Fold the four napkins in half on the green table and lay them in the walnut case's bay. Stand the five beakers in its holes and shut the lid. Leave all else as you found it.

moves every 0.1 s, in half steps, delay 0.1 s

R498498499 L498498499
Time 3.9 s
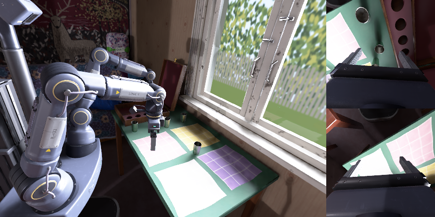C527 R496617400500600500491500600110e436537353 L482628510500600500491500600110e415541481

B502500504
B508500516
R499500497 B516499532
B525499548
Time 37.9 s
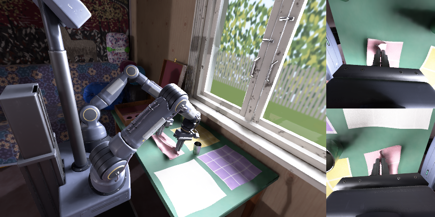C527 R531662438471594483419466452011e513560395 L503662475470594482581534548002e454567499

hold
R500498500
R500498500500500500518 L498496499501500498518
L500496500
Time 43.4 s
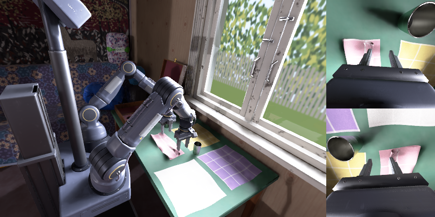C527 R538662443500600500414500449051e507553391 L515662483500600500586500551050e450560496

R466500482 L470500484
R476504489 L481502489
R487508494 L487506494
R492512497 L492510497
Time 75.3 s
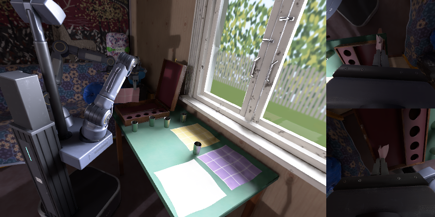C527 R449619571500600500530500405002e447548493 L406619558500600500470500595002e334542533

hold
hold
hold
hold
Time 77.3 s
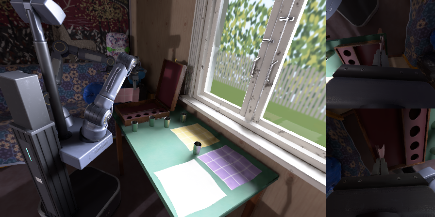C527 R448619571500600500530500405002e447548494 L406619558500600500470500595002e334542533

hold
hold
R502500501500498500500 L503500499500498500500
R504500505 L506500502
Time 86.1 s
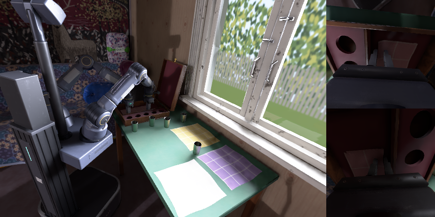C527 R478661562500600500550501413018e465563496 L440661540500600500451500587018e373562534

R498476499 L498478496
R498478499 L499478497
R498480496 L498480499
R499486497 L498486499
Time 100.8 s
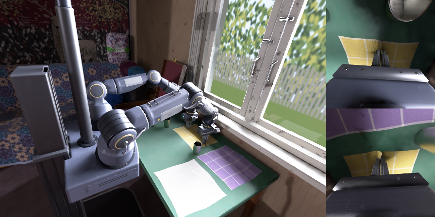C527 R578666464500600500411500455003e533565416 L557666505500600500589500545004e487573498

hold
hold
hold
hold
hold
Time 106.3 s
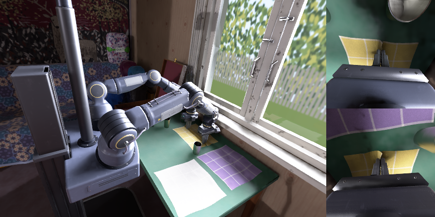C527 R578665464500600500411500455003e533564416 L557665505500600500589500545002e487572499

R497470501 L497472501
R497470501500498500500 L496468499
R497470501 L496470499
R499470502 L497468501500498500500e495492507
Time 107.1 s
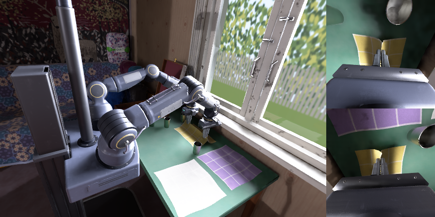C527 R578653465500600500412500453002e532556414 L556653506500600500589500547002e484564501

R498466503500498500500 L493466503500498500500
R498464503500496500500 L493464503500496500500
R497464505500496500500 L493464503
R497464505500496500500 L492464502500496500500
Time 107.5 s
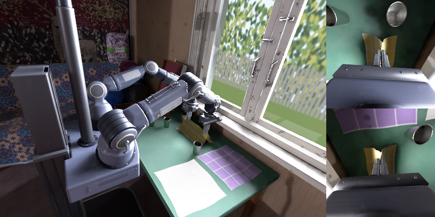C527 R577647466500600500412500452002e531553414 L555647507500600500588500548002e482560501

R497466505 L491466503
R497472505500498500500 L492472502500498500500
R497476505500498500500 L493476503500498500500
R496482502500498500500 L494482501
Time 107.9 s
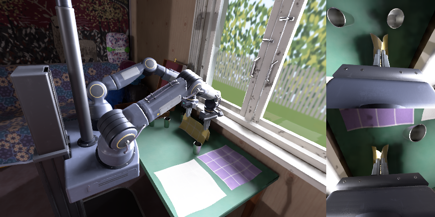C527 R577641468500600500413500450002e530550413 L554641507500600500587500550002e480555502

R497486501500498500500 L494486501500498500500
L496492499
hold
hold
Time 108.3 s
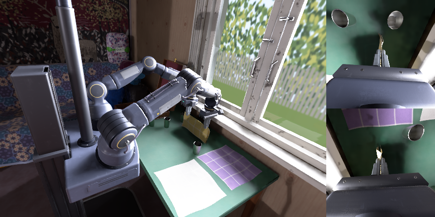C527 R577639468500600500414500449002e529549413 L554639508500600500586500551002e479553502

hold
hold
hold
hold
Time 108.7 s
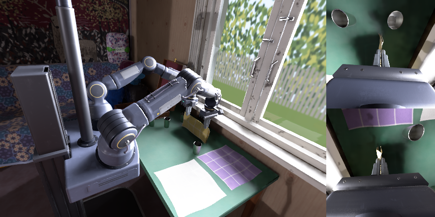C527 R577639468500600500414500449002e529549413 L554639508500600500586500551002e479553502

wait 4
R494500498 L495500497
R491500496 L492500497
R487502494 L489502495
R484502491 L486502493
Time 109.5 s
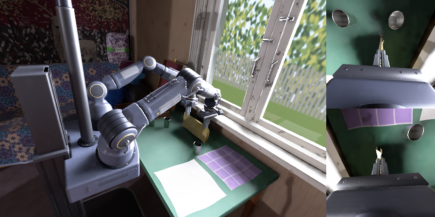C527 R576639468500600500414500449002e529549413 L553639507500600500586500551002e479553502

R482504490 L482506490
R481506489 L480506491
R481508489 L480506491
R481508489 L481506489
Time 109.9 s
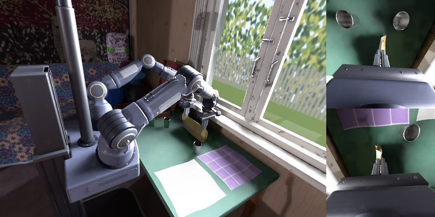C527 R573640466500600500414500449002e528546412 L550640505500600500586500551002e477551503

R481508489 L481508489
R480510486 L479512488
R480514486 L477514487
R477518487 L479516485
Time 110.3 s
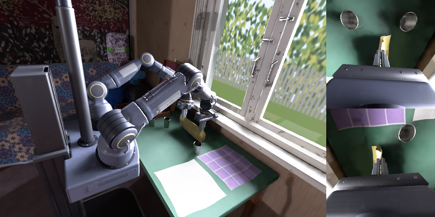C527 R569643463500600500414500449002e527543410 L545643503500600500586500551002e475548504

R476520486 L477518487
R476520486 L476522486
R476522486 L476522486
R477522487 L477522487
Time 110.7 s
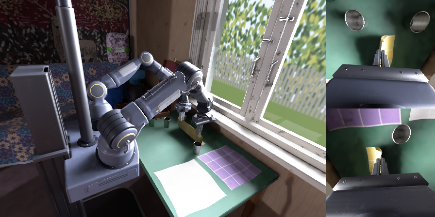C527 R565647461500600500414500449002e527542410 L541647501500600500586500551002e474547505

R477520487 L477520487
R477518487 L477520487
R477518487 L477518487
R479520485 L479518488
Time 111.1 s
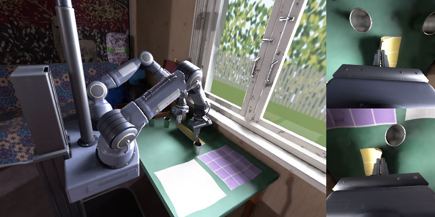C527 R560652458500600500414500449002e527541410 L537652498500600500586500551002e474547505

R480518486 L479518488
R479520488 L477520487
R477520487 L477520487
R476520486 L477520487
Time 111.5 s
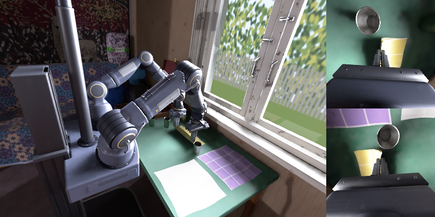C527 R556657456500600500414500449002e526541410 L532657495500600500586500551002e473546505

R477518487 L479518485
R479518488 L479518488
R479518488 L479518488
R481516489 L481516489
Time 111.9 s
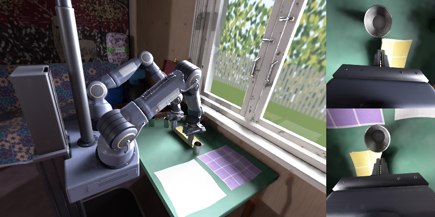C527 R552660454500600500414500449002e526541411 L529660493500600500586500551002e474546505

R481516489 L482514488
R484514491 L483514489
R487512491 L486512493
R490508493 L489510495
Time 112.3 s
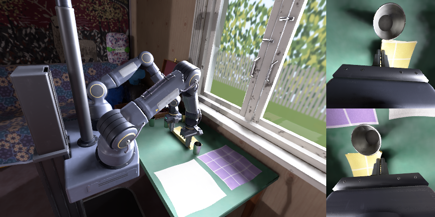C527 R549664452500600500414500449002e526541412 L525664491500600500586500551002e474547504

R492506494 L492506494
R493504495 L493504495
hold
hold
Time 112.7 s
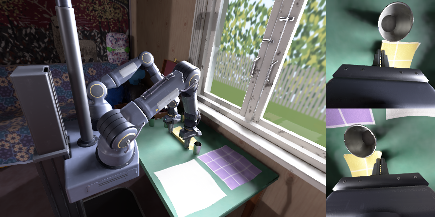C527 R547665451500600500414500449002e525541412 L524665491500600500586500551002e475547504

hold
R498498499500500500511 L498498499500500500511
R498498499501500498528 L498498499501500498528
hold
R497498498502500497530 L497496498502500497534
R497496498502500497500 L497494498
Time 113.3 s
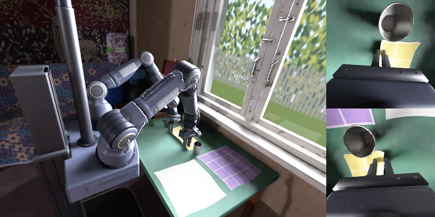C527 R547665451501600500414501449028e525541412 L524665490501600501586499551013e475546504

R497492498503500495506 L497492498501500496520
R498490499503500495500 L498490499502500494500
R497490501503500495500 L498490499503500495500
R498490499501500496500 L498490499503500495500
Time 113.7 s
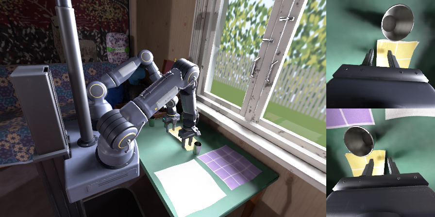C527 R547663451504600503414505449041e524539412 L524663490504600502586495551040e474544503

R499492497501500496500
L498496499501500498500
L498498499
hold
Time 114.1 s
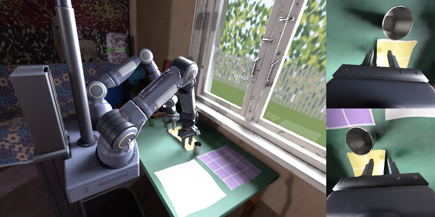C527 R547662451506600503414507450041e522537412 L524663490506600503586493551040e473542502

hold
R497500501 L500500500
R498504499501500498500 L500502500501500498500
R500508500502500497500 L500508500502500497500
R500510500502500497500 L500510500503500495500
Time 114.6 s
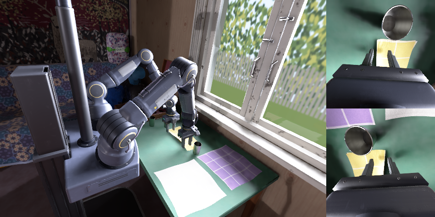C527 R547663451507600503414508450041e522538413 L524663490507600504586492551040e474542502

R500510500503500495500 L500512500503500495500
R501510498 L503510499
R500508500502500497500 L500508500502500497500
R500506500502500497496 L500506500502500497496
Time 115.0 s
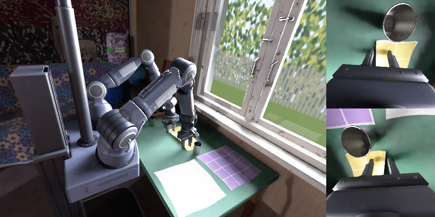C527 R547666451510599505414511450041e522539415 L524666491510599506586489550040e476543500

R500502500 L500502500
R502504501500500500492 L502504501500500500493
R503504502 L504504501
R506502502501500498496 L506504502500500500489
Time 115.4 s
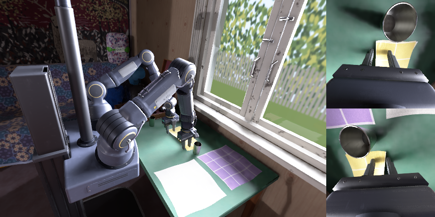C527 R547666451510599506414511450033e522539415 L524666491510599506586488550037e476543499

R506502502501500498500
R506502502501500498496 L507502505499500497496
R508502503
R506502502501500498497 L507502505501500498496
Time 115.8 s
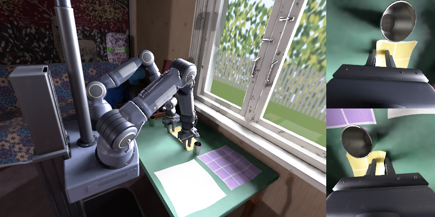C527 R548666451510599506414511450026e522540415 L525666491510599505586489550026e476544500

R508502503
R503502502501500498496 L507502505502500497495
R506502502500500500500 L505502503501500498500
R506502502500500500496 L505502503500500500496
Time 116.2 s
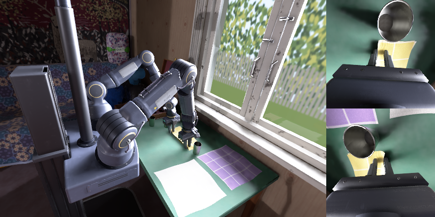C527 R549666452510599506414511450020e523540414 L526666492510599506586489550019e476544500

R506502502499500502500 L505502503499500502500
R503502502499500502496 L505502503499500502496
R505502503498500503500 L503502502498500503500
R503502502497500505494 L503502502497500505494
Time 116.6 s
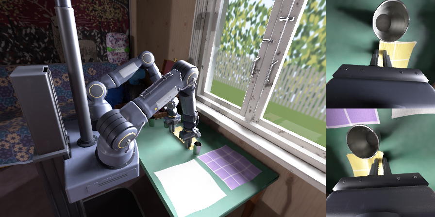C527 R550666452508600505414509449013e524541414 L527666492508600505586491550012e476546501

R505502503498500503494 L503502502497500505494
R502502501498500503500 L502502501498500503500
hold
L500502500
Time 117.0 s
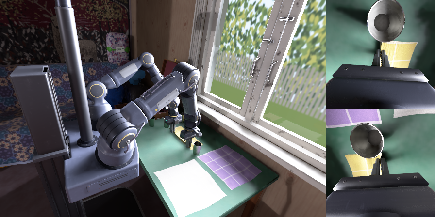C527 R551666453505600502414505449004e525543413 L528666493505600502586494551004e476548503

R500502500
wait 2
R500498500 L500498500499500502500
R502496501499500502500 L500496500
R503490502499500502495e500500500 L502490501499500502495
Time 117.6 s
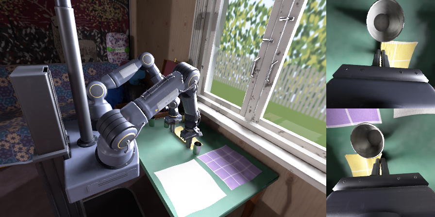C527 R551666453505600502414505449003e525543413 L528666493505600502586495551002e476548504

R503484499501500503500e499496497 L502484501499500502500
R503478502499500504500e501494496 L503478502498500503500
R504478501e503496492 L504476501498500503500
R505474503498500503500e503496492 L505474503499500504500
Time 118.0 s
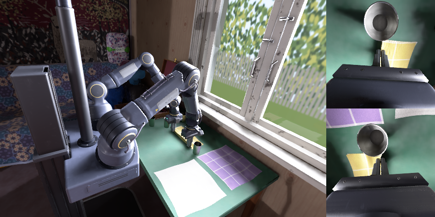C527 R552664453503600502414503449002e525542413 L529664493503600501586497551002e475548504

R505474503498500503500 L505474503
R507472505 L506472502499500502500
R508474503 L504474501499500502500
R508472503500498500500 L505472503499498502500
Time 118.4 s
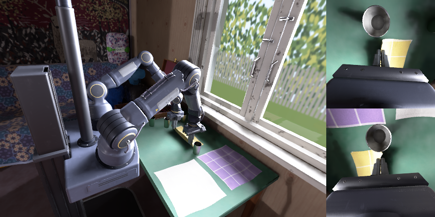C527 R553658454500600500414500449002e525540410 L530658494501600500586499551002e473545505

R508470503 L505470503
R509468504500498500500 L506468502500498500500
R509464504500498500500 L504466501500498500500e491490503
R509464504500496500500 L504464501500498500500e491492503
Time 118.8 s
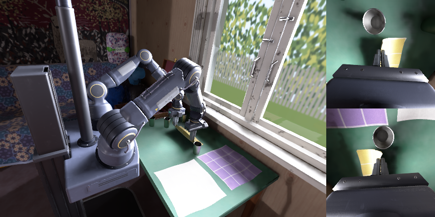C527 R555653455500600500414500448002e525538409 L531653495500600500586500552002e472543505

R509462504 L504464501500496500500
R511464502500496500500 L506462499500496500500
R511464502500496500500 L504462498500494500500
R509466501500494500500 L501466498500494500500
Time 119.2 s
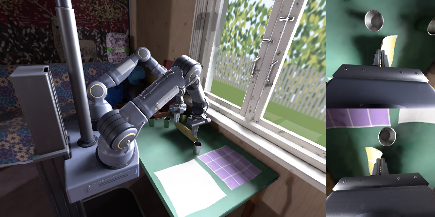C527 R557645456500600500416500446002e524535407 L533645495500600500584500554002e470541505

R506470502500494500500 L499470497500494500500
R507470500500492500500 L497470493500494500500
R508472498500490500500 L495472489500490500500
R511474498500488500500 L495474487500488500500
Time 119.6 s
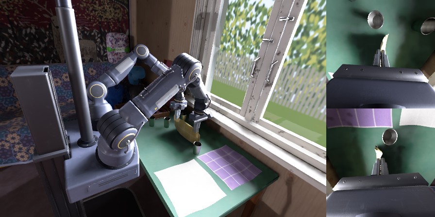C527 R559639457500600500418500442002e524533405 L533639494500600500582500557002e468537504

R512474496500484500500 L492474483500484500500
R517472497500482500500 L493474478500482500500
R518472498500480500500 L493472476500480500500
R521472497500478500500 L492472473502476501500
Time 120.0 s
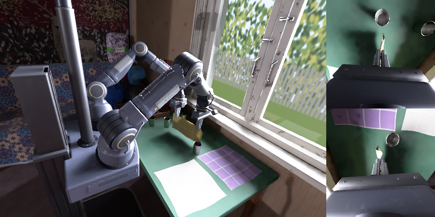C527 R563633456500600500426500433002e525532402 L532633491501600500574500567002e466532500

R521472497500474500500 L493472468500474500500
R521474497500472500500 L494474467500474500500
R520476499500472500500 L494474467500474500500
R522476500501474498500 L495474465500472500500
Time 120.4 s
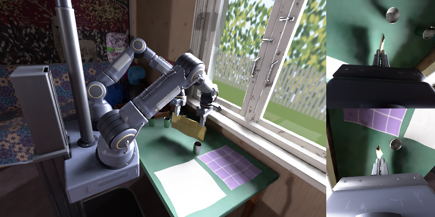C527 R567628456500600500437500422002e526533400 L531628485500600500563500578002e465528497

R521476502501474498500 L496476463500472500500
R519476501500472500500 L497478462500472500500
R518478502500472500500 L499478463500474500500
R516480501500474500500 L498480467500476500500
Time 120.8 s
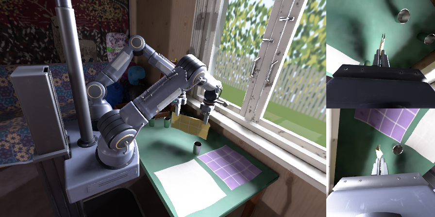C527 R572623457500600500456500410002e528534399 L531623477500600500544500590002e465524491

R513482502500476500500 L498482467500476500500
R511484502500480500500 L499484470500478500500
R509486501500482500500 L499486473500480500500
R509488501500484500500 L501488477500484500500
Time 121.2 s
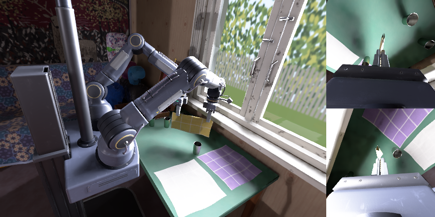C527 R575620457500600500469500405002e528535399 L531620471500600500531500595002e465522488

R504490501500486500500 L501490481500486500500
R504492501501490498500 L500492486500492500500
R502494501499494497500 L498494492500494500500
hold
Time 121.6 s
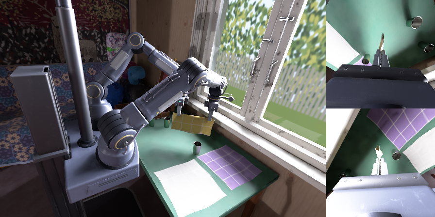C527 R576618458500600500479500402002e529536399 L531618467500600500521500598002e465521485

R497498501500498500500
hold
hold
hold
